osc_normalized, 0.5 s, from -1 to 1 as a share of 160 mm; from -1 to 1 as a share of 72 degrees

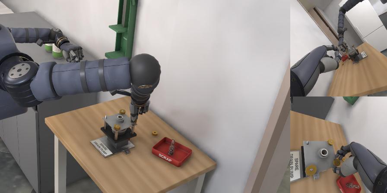R 536 -178 136, 0 0 -100, 69 72 0, 28, tips 15 25 125, 24 68 125, 7 68 126, -10 41 64, -22 40 58. L 502 223 200, 3 -64 -77, -3 77 -64, 0, tips 32 -78 95, 29 -109 121, 6 -40 64, -10 -38 59, -22 -37 55. Camera -303 -1082 958, 61 62 -50, 76 -64 12

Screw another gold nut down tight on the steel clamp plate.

[0.008, 0.002, 0.000, -0.001, 0.000, 0.275, 0.43, 0.000, 0.000, 0.000, 0.000, 0.000, 0.000, 0.000, 0.000, 0.000, 0.000, -0.006, 0.003, 0.000, -0.001, 0.007, 0.000, 0.000, 0.000, 0.000, 0.000, 0.000, 1.00, 0.000, 0.000, 0.000, 0.000, 0.000, 0.000, 0.000, 0.000, 0.000, 0.000, 0.000, 0.000, 0.000, 0.000, 0.000]
